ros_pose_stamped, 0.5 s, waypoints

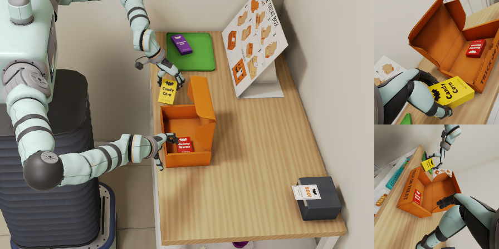R 428 -275 1011, 43 0 -90, 46 86 21, 81, tips 12 -10 103, 18 89 104, 4 90 106. L 459 76 976, 0 0 -100, -96 29 0, 52, tips 12 -6 105, 18 -71 105, 3 -71 105. Base. Camera 330 -1228 2190, 11 67 -73, 99 -9 6
right_pose: {position: {x: 0.4285, y: -0.2751, z: 1.0113}, orientation: {x: 0.255, y: 0.942, z: 0.057, w: 0.211}}
right_gripper: {position: 0.0806}
right_thumb: {thumb_x: 0.0124, thumb_y: -0.0103, thumb_z: 0.1031}
right_index: {index_x: 0.0180, index_y: 0.0892, index_z: 0.1042}
right_middle: {middle_x: 0.0035, middle_y: 0.0898, middle_z: 0.1057}
left_pose: {position: {x: 0.4593, y: 0.0758, z: 0.9760}, orientation: {x: 0.594, y: -0.805, z: 0.001, w: 0.002}}
left_gripper: {position: 0.0520}
left_thumb: {thumb_x: 0.0124, thumb_y: -0.0061, thumb_z: 0.1050}
left_index: {index_x: 0.0180, index_y: -0.0709, index_z: 0.1049}
left_middle: {middle_x: 0.0033, middle_y: -0.0706, middle_z: 0.1050}
base: {forward: 0.0000, left: 0.0000, turn_left: 0.000}

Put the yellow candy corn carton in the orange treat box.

right_pose: {position: {x: 0.4285, y: -0.2758, z: 1.0111}, orientation: {x: 0.252, y: 0.943, z: 0.059, w: 0.208}}
right_thumb: {thumb_x: 0.0124, thumb_y: -0.0102, thumb_z: 0.1038}
right_index: {index_x: 0.0179, index_y: 0.0896, index_z: 0.1040}
right_middle: {middle_x: 0.0036, middle_y: 0.0900, middle_z: 0.1056}
left_pose: {position: {x: 0.4702, y: -0.0015, z: 0.9640}, orientation: {x: 0.704, y: -0.710, z: 0.001, w: 0.005}}
left_gripper: {position: 0.0372}
left_thumb: {thumb_x: 0.0143, thumb_y: -0.0141, thumb_z: 0.1050}
left_index: {index_x: 0.0170, index_y: -0.0678, index_z: 0.1059}
left_middle: {middle_x: 0.0034, middle_y: -0.0673, middle_z: 0.1046}
base: {forward: 0.0000, left: 0.0003, turn_left: 0.000}
